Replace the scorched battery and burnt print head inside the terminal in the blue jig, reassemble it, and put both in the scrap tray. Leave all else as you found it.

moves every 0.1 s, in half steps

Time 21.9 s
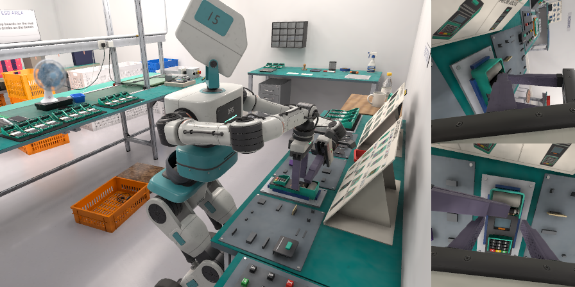C523 R571644489500600500448500414080e516574436 L576640484442547434469412465000e592614600

R500518500 L496520497
L498518500
hold
R500502498500500500460
R500500498500500500460
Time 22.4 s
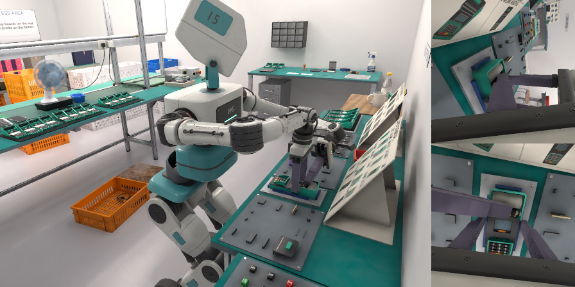C523 R570646489500600500448500414080e517575436 L576640483442545433470411466000e592615600

R500500500500500500460
hold
R502500500500500500460
R502500500500500500490
R502500500500500500490
R502500500500500500490
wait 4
R502498500
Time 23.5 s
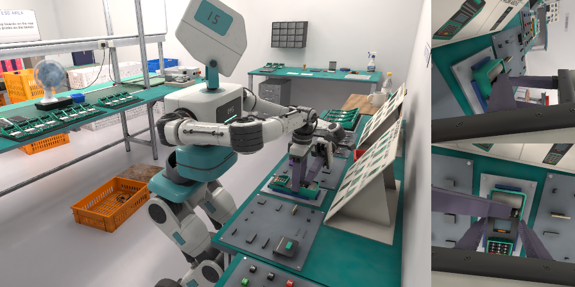C523 R570646489500600500448500414068e517575436 L576640483442545433470411466000e592615600

R500494500
R500492500
R502490498 L500516500505500497500
R502484498 L503502505509500491500
R500474498 L511486508516500486500
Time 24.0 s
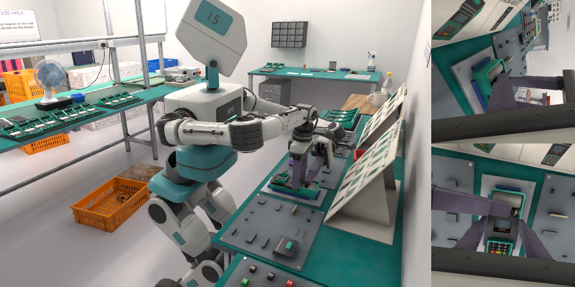C523 R571644489500600500448500414068e516574436 L577640484442548434468412464000e593613600

R498454498 L517476511521498481500
R495438491 L517474511526494478500
R483448465 L513482508528494478500
R470474436 L507488505528494478500
R464502417e442502446 L497494504528494476500e511442471
